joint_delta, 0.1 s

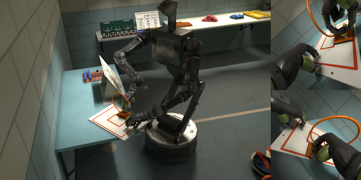R joints 71 12 -99 85 29 -73 97, 538 22 769, 8 5 -100, 99 -11 7, 28, tips 15 25 124, 24 69 125, 7 68 125, -10 40 66, -22 40 59. L joints 39 21 -30 54 88 -45 -67, 631 138 739, 26 -32 -91, -57 71 -41, 30, tips 15 -25 124, 24 -69 125, 6 -70 125, -10 -40 66, -22 -39 59. Torso joints 381. Base. Camera 1428 1037 1724, -59 -62 -51, -70 71 -6

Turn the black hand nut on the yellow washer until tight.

R531556463523525681318499t500500500i500500500m500500500r500500500l500500499 L496496502488505500484513t499513501i500500500m500500500r500500500l500500500 B500500500
